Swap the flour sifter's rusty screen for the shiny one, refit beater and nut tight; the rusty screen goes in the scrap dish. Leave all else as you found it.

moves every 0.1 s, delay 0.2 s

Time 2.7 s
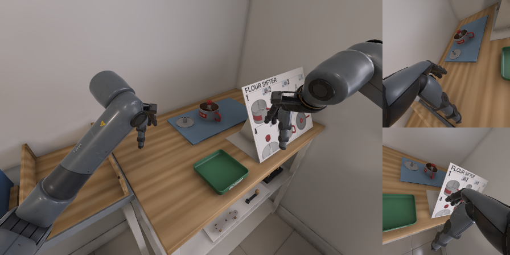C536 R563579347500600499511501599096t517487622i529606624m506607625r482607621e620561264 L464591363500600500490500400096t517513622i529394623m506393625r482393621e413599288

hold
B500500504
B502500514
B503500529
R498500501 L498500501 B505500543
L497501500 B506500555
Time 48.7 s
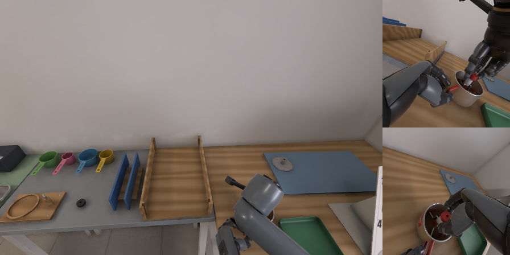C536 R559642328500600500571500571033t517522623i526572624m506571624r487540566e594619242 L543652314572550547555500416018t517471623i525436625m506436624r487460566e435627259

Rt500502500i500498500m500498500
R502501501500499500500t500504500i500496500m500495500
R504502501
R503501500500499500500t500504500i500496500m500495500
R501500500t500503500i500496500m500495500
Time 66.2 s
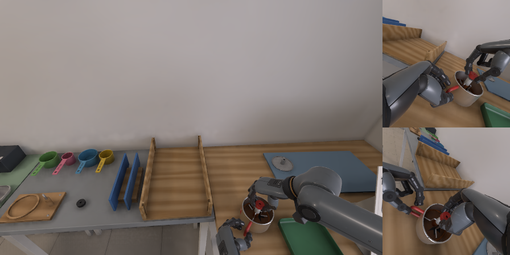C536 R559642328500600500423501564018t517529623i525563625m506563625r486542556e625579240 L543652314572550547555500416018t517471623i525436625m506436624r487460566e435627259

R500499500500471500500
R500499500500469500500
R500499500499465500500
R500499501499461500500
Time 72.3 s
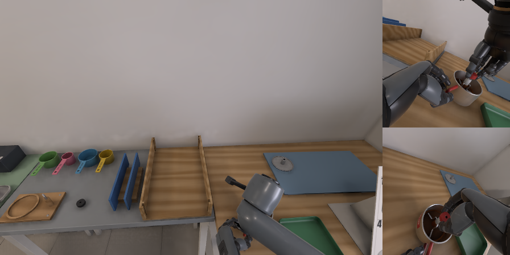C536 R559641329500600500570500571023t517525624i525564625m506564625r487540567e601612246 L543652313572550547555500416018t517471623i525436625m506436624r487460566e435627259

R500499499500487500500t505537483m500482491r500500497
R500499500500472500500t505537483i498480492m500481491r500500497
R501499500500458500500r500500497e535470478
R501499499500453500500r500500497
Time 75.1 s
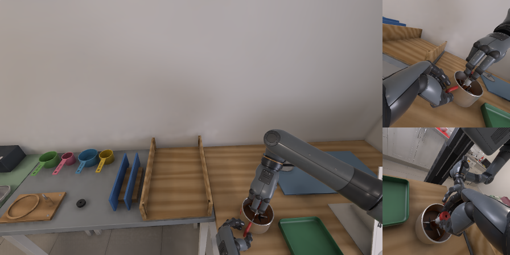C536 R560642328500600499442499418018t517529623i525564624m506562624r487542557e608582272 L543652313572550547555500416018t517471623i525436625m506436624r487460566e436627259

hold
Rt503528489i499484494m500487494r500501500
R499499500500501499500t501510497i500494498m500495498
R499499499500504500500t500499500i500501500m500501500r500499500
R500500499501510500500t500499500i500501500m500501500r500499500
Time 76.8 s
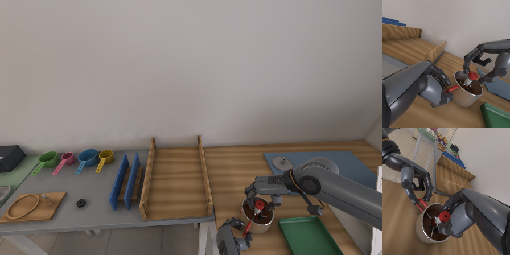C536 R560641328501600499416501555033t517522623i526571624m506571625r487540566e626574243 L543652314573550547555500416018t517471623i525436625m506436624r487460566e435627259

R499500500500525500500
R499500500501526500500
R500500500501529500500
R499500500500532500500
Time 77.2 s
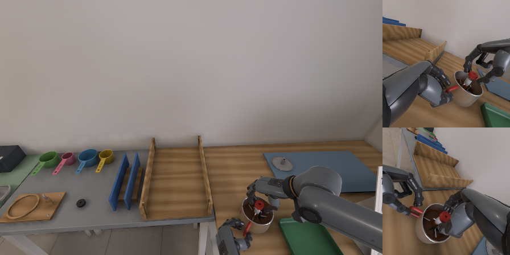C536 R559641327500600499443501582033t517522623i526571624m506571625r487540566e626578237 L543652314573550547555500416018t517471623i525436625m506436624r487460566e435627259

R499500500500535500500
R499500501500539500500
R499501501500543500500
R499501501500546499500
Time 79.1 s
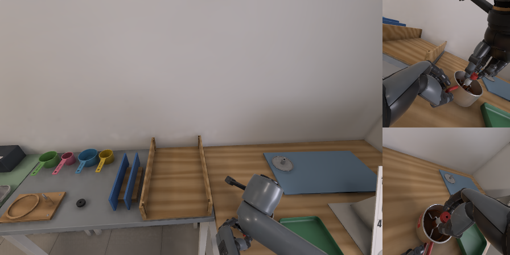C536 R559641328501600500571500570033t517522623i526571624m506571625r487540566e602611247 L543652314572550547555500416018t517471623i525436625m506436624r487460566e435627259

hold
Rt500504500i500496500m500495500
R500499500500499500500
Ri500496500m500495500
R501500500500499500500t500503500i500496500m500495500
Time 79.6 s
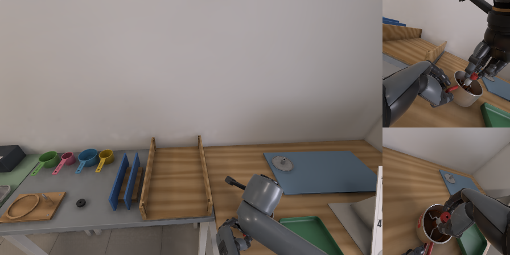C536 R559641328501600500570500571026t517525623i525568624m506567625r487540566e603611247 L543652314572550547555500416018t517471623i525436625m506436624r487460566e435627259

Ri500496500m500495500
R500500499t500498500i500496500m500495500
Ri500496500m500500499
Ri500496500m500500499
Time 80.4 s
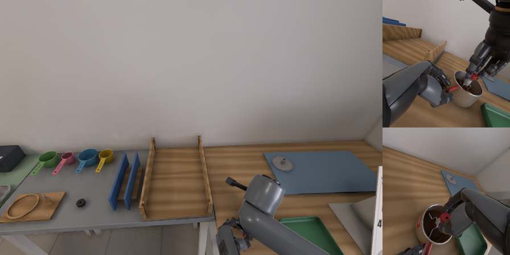C536 R559641328500600499565500576022t517525623i525562625m506563624r487540566e604609246 L543652313573550547555500416018t517471623i525436625m506436624r487460566e435627259

R502499499500458500500t502526491i499487495m500487495r500500497
R502499499500456501500t503530489i499485494m500485493r500500497
R502499500501458501500t503533486i499484493m500483492e528462484
R501499500501460501500t504536484i499482493m500481491r500500497
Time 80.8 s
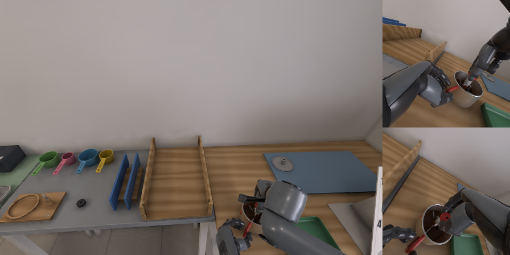C536 R559642328501600499515501599018t517527623i525561624m506562624r487540562e617598238 L543652314573550547555500416018t517471623i525436625m506436624r487460566e435627259

R501499500500463500500r500500497
R501499500500467500500
R501499501501471501500i499482492r500501498
R501499501501474501500
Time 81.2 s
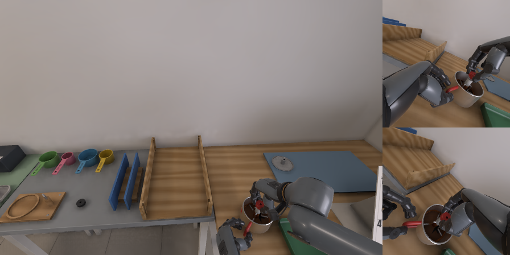C536 R559641327501600499456501590017t517528623i525561624m506562624r487540559e624583236 L543652314572550547555500416018t517471623i525436625m506436624r487460566e435627259

R501499501500475500500
R501499501500476500500m500481490r500501499
R501499501500478500500
R501499501500478500500
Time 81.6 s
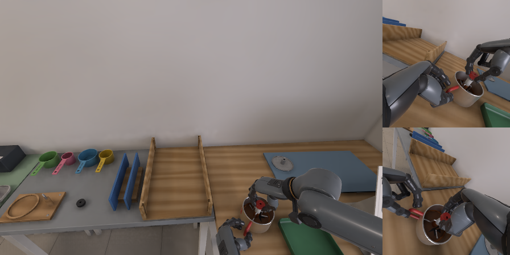C536 R559641327500600500427500568017t517528623i525561624m506562624r487542557e626574240 L543652314572550547555500416018t517471623i525436625m506436624r487460566e435627259

R501499501500477500500
R501499501499476500500
R500499501499474500500
R500499501500471500500
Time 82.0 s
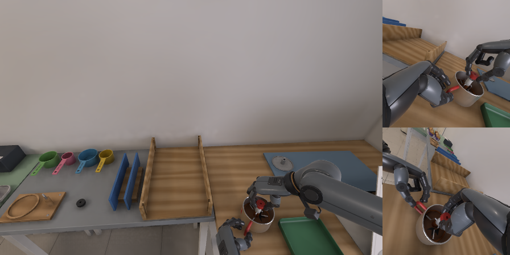C536 R560641327501600500408501539017t517528623i525561624m506562624r487542557e625573245 L543652314572550547555500416018t517471623i525436625m506436624r487460566e435627259

R500499500500467500500
R500499501500464500500
R499499501500460500500
R499499501500456500500
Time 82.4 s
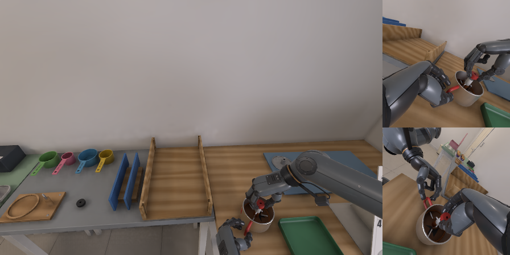C536 R560641327500600500400500497017t517528623i525561624m506562624r487542557e621577254 L543652314572550547555500416018t517471623i525436625m506436624r487460566e435627259

R499499501499454499500
R499499500499451499500e474501538
R499499500500458499500
R499499500500474499500
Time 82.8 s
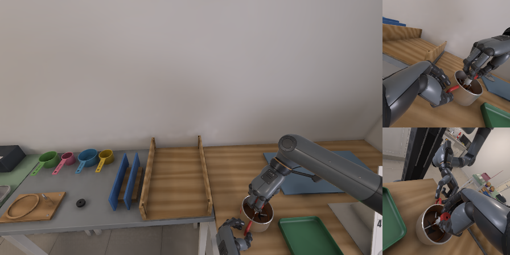C536 R560641328500600500430500429017t517528623i525561624m506562624r487542557e612580268 L543652313572550547555500416018t517471623i525436625m506436624r487460566e435627259

R499499500500488499500
hold
hold
Ri499483493r500501499
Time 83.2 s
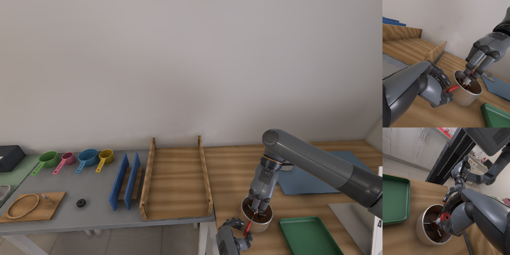C536 R560641328500600500443500418017t517528623i525560624m506562624r487542557e608580273 L543652313572550547555500416018t517471623i525436625m506436624r487460566e435627259

hold
Rt502519494i499491497m500490496
R501499500500501500500t499500500i500499500m500499500r500499501
R501499500500503500500t500499500i500501500m500501500
R500500500500506500500t500499500i500502500m500501500
R500500499500517500500t501499500i500502500m500502500
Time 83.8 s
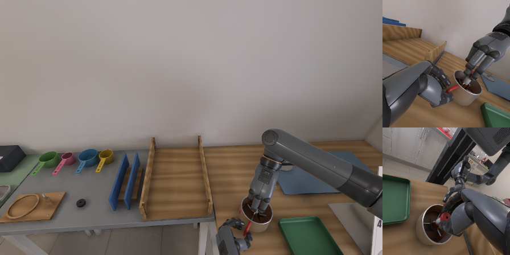C536 R560641328500600500441500419020t516526623i525561624m506563625r486542557e608580273 L543652313573550547555500416018t517471623i525436625m506436624r487460566e435627259

R500500499500534500500t501498500i500502500m500502500
R500500499500545501500t501495500i501507500m500507500r500499503
R500500499500547501500t500497500i501507500m500508499r500499505e524493466
R500499500500545501500r500499505
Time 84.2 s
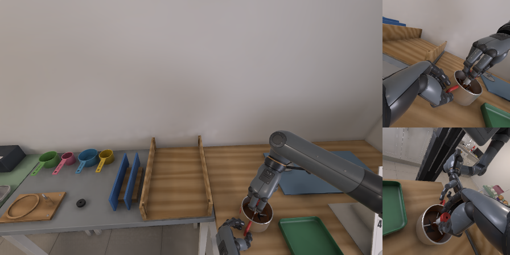C536 R560641328501600500412501452027t517523623i525565624m506567625r487542558e615580264 L543652313573550547555500416018t517471623i525436625m506436624r487460566e435627259

R500499500500541501500i500503500m500502500r500500506
R499500500500537501500m500499500r500499505
R499500500501534500500
R499500499501531500500m500499500
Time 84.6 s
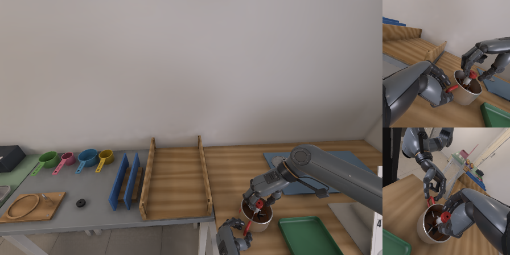C536 R560641328500600499401501513034t517521623i526571624m506573624r487541565e623576251 L543652314573550547555500416018t517471623i525436625m506436624r487460566e435627259

R499500499501528501500
R500500500500525501500
R500500500500523500500
R499500500500522500500
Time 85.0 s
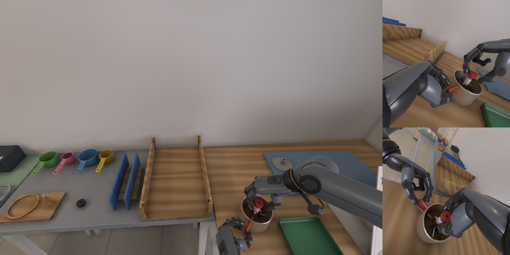C536 R559641328500600499415501553034t517521623i526571624m506572624r487540566e626572244 L543652314573550547555500416018t517471623i525436625m506436624r487460566e435627259

R498500499501522500500
R499500500501523500500
R500500500500524500500
R500500500500526500500
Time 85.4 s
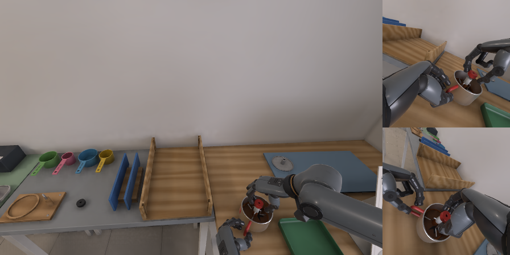C536 R559641328501600500438501578034t517521623i526571624m506572624r487540566e626575239 L543652314573550547555500416018t517471623i525436625m506436624r487460566e435627259

R499500501500529500500
R499501500500533500500
R499501500500536500500
R499500501500540500500e482535507
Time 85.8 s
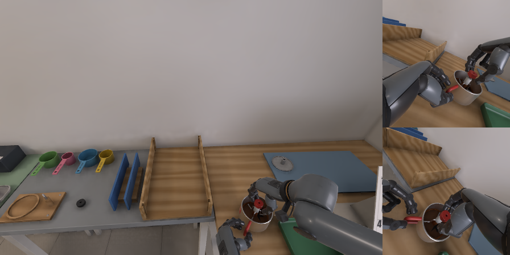C536 R559641328500600499470501595034t517521623i526571624m506572624r487540566e623585236 L543652314572550547555500416018t517471623i525436625m506436624r487460566e435627259

R499500501500543499500
R499500501500544499500
R499501501500545499500
R499500500500538499500e470526524
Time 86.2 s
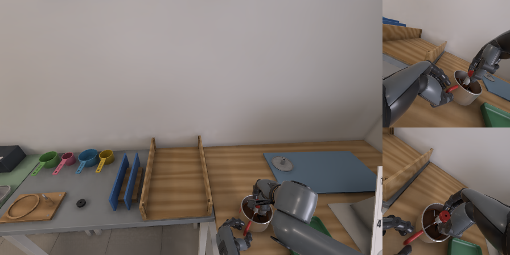C536 R559641328499600500538500592034t517521623i526571624m506572624r487540566e614601241 L543652314572550547555500416018t517471623i525436625m506436624r487460566e435627259

R498500500499523499500
R499500500499511499500
hold
hold
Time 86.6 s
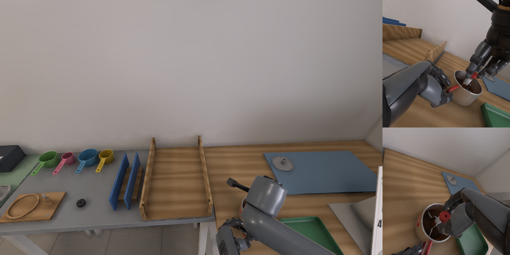C536 R559641328500600500571500571034t517522623i526571624m506572624r487540566e605608248 L543652313572550547555500416018t517471623i525436625m506436624r487460566e436627259

hold
R500501501500499500500t500502500i500498500m500498500
R500501502500498500500t500504500i500496500m500496500
Rm500496500
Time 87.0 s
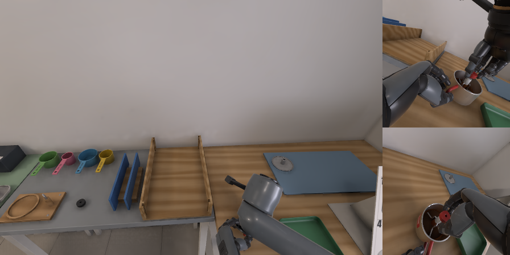C536 R559641329500600500571500571033t517522623i526571624m506571624r487540566e604608248 L543652314572550547555500416018t517471623i525436625m506436624r487460566e435627259

Rt500504500i500496500m500496500
R500500500t500503500i500496500m500496500
Rt500503500i500496500m500496500
Rt500503500i500496500m500496500
R500500500500499500500t500505499i500498499m500498499
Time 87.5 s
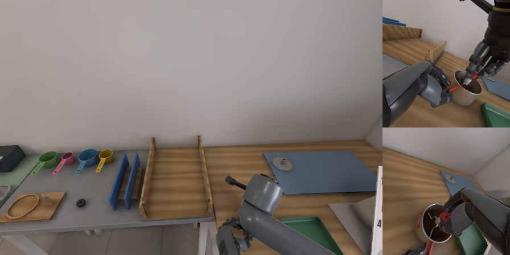C536 R559641329500600500570500572022t517527623i525565625m506565625r487540566e605608248 L543652314572550547555500416018t517471623i525436625m506436624r487460566e435627259

R500500499500494500500t502521494i499491497m500491496r500501498
R500500499500487500500t504534486i499484494m500485493r500500497
R501500499500474500500t504537483i499482493m500482492
R501500499500462500500t504537483i498480493m500481491r500500497
R501499499500457500500r500500497e532464479
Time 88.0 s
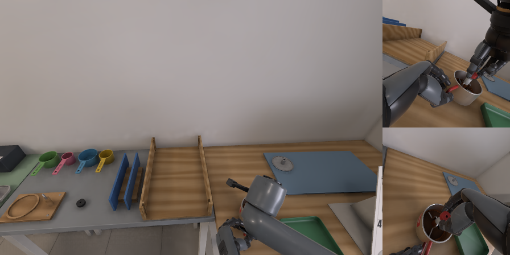C536 R559641329500600500558500581018t517530623i525564624m506564624r487540564e610604244 L543652313573550547555500416018t517471623i525436625m506436624r487460566e436627259

R501500499500456500500
R501500499500458500500r500500497
R501499499500462501500
R501499499500466501500
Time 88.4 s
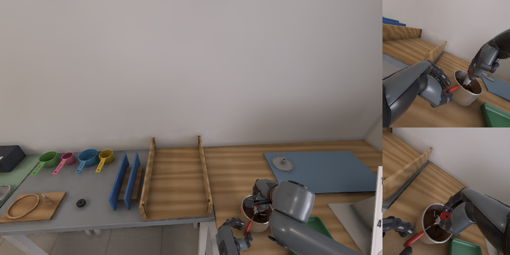C536 R559642328501600500499500600017t517530623i525563624m506564624r487540561e621589237 L543652314573550547555500416018t517471623i525436625m506436624r487460566e435627259

R501499499500469500500r500501498
R501499500500472500500
R501499500500475500500
R501499500500476500500r500501499
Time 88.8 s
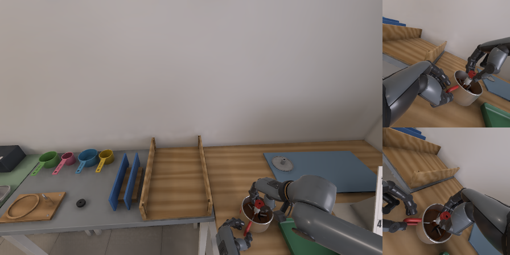C536 R559641328501600500451501587017t517530623i525563624m506564624r487541559e626577238 L543652313572550547555500416018t517471623i525436625m506436624r487460566e435627259

R501499500500477500500
R501500500500478500500
R500500500500479500500
R500500500499478500500 Lt500500501
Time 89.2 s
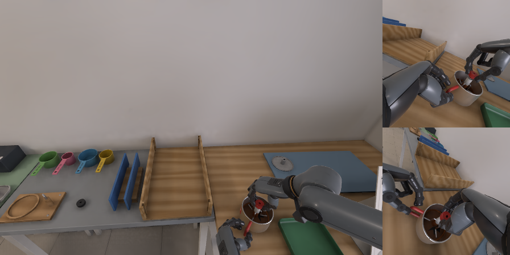C536 R559642328500600500421500562017t517530623i525563624m506564624r487542557e626571242 L543652314572550547555500416018t517471623i525436625m506436624r487460566e435627259

R500499499499475500500
R500499499500472500500
R500499500500470500500 Lt500500499
R500500500500466500500
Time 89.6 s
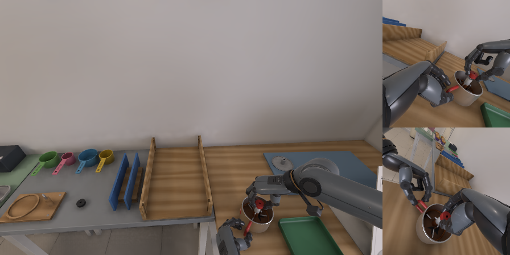C536 R559641327500600499406500535017t516530623i525563624m506564624r487542557e624572248 L543652313572550547555500416018t517471624i525436625m506436624r487460566e435627259

R500500500500462499500
R500500500500458499500
R500500500500455499500e479506535
R500500500500452499500
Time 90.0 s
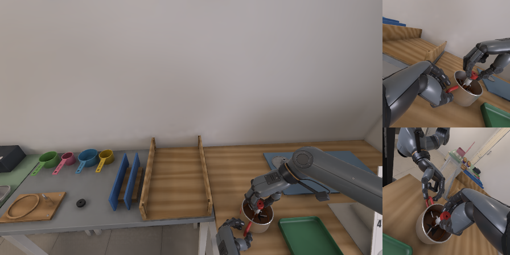C536 R560641327500600500403500474017t516530623i525563624m506564624r487542557e618577260 L543652314572550547555500416019t517471623i525436625m506436624r487460566e435627259

R499500499500453499500
R499500499500466499500
R500499500500482499500
R501493500
